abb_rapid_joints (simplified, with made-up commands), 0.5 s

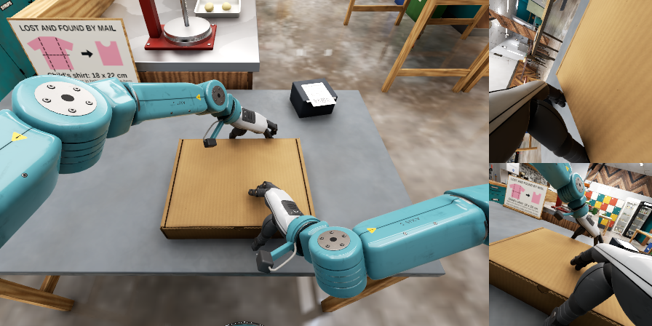R joints 70 35 -110 134 -5 -76 123, 370 -23 76, 15 45 -88, 99 0 17, 96, tips 15 -12 123, 21 106 124, 4 105 126. L joints 89 1 -121 43 -40 26 101, 636 -20 49, 37 2 -93, -5 100 0, 96, tips 18 8 123, 21 -105 124, 4 -106 125. Torso joints 311. Base. Head 0 52. Camera 142 0 559, 62 0 -79, 0 -100 0
T_ROB_R: MoveAbsJ [69.7,35.4,-109.9,134.0,-5.2,-76.3,123.3], v10, fine, tool0;
T_ROB_R: g_MoveTo 96.0;
T_ROB_R: Set_thumb [15.0,-11.7,123.1];
T_ROB_R: Set_index [21.4,105.7,124.2];
T_ROB_R: Set_middle [4.5,105.4,125.7];
T_ROB_L: MoveAbsJ [89.1,1.2,-121.0,43.3,-39.5,26.4,101.1], v10, fine, tool0;
T_ROB_L: g_MoveTo 96.0;
T_ROB_L: Set_thumb [17.8,7.7,122.7];
T_ROB_L: Set_index [21.0,-105.1,124.4];
T_ROB_L: Set_middle [4.1,-106.2,125.4];
Set_torso [310.7];
Set_base [0.0,0.0,0.0];
Set_head [0.1,52.0];

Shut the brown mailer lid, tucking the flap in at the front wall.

T_ROB_R: MoveAbsJ [69.0,35.4,-110.2,133.1,-5.8,-75.5,123.5], v20, fine, tool0;
T_ROB_R: Set_thumb [14.9,-11.9,123.4];
T_ROB_R: Set_index [21.3,105.9,124.3];
T_ROB_R: Set_middle [3.5,104.8,125.4];
T_ROB_L: MoveAbsJ [89.1,1.2,-121.0,43.4,-39.5,26.2,101.1], v10, fine, tool0;
T_ROB_L: g_MoveTo 95.4;
T_ROB_L: Set_thumb [17.8,6.8,122.7];
T_ROB_L: Set_index [21.1,-107.5,123.1];
T_ROB_L: Set_middle [4.2,-106.0,125.3];
Set_base [-0.1,0.0,0.0];
